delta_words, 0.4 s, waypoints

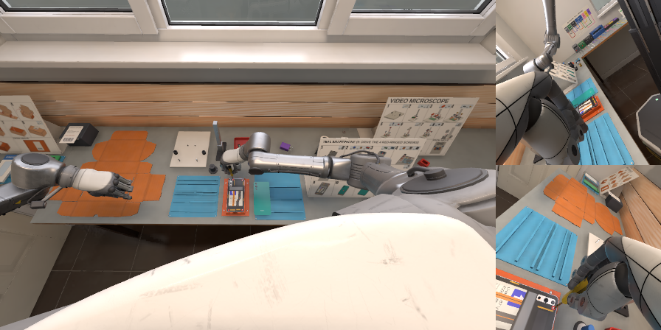R -72 721 382, -2 100 -1, -98 -2 20, 4, tips 17 41 133, 25 61 134, 7 62 134, -11 36 73. L -409 595 217, 30 95 0, -95 30 0, 0, tips 23 -48 87, 19 -50 134, 6 -47 80, -11 -44 71. Base. Head -18 60. Camera 835, 0 87 50, 100 0 0

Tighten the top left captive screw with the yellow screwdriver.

R right 1 down 2 near 1 cw 41 tipright 1 close 4t504519492i499491497m499490496r500500500 L near 1t500500500i499499500m500500500r500500500 B500500500 E501500
